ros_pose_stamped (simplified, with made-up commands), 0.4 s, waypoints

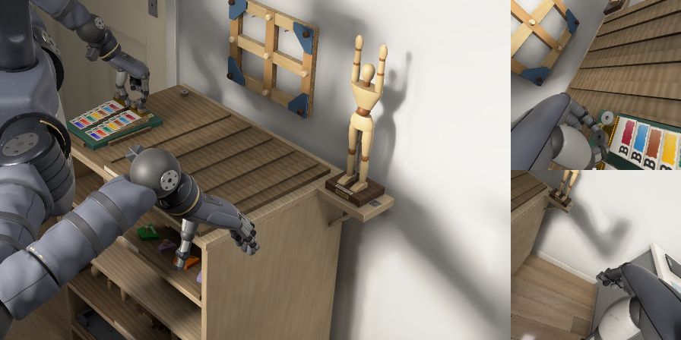R 340 -359 257, 0 0 -100, 94 34 0, 96, tips 15 -12 123, 21 106 124, 4 106 125, -13 107 122, -28 104 102. L 308 545 78, 0 0 -100, -97 22 0, 7, tips 17 -31 124, 15 -62 125, 7 -44 64, -10 -41 57, -22 -41 52. Base. Camera 126 -1453 1109, 21 82 -53, 97 -23 4
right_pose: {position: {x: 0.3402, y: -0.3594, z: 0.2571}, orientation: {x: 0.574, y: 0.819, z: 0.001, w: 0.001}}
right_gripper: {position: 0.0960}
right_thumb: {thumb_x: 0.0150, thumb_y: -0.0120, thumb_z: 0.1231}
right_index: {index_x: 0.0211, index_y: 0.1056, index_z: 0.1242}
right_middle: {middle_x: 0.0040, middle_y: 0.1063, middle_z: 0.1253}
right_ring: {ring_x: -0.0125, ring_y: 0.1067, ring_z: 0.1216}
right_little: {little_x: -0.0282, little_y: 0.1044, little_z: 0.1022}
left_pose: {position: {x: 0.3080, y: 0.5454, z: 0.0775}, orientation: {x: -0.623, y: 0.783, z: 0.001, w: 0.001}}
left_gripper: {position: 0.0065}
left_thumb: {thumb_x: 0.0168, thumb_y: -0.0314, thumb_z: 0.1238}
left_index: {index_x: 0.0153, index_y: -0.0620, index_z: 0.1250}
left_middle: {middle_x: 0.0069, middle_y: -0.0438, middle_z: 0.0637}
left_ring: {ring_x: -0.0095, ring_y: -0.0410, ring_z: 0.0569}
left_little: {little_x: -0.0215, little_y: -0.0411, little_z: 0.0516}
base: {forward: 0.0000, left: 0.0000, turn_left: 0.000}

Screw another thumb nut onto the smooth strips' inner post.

right_pose: {position: {x: 0.3410, y: -0.3597, z: 0.2567}, orientation: {x: 0.574, y: 0.819, z: 0.000, w: 0.001}}
left_pose: {position: {x: 0.3089, y: 0.5448, z: 0.0785}, orientation: {x: -0.581, y: 0.814, z: 0.001, w: 0.001}}
left_gripper: {position: 0.0000}
left_thumb: {thumb_x: 0.0170, thumb_y: -0.0498, thumb_z: 0.1179}
left_index: {index_x: 0.0176, index_y: -0.0459, index_z: 0.1194}
left_middle: {middle_x: 0.0069, middle_y: -0.0448, middle_z: 0.0631}
left_ring: {ring_x: -0.0103, ring_y: -0.0427, ring_z: 0.0558}
left_little: {little_x: -0.0213, little_y: -0.0415, little_z: 0.0511}
base: {forward: -0.0001, left: 0.0000, turn_left: 0.000}
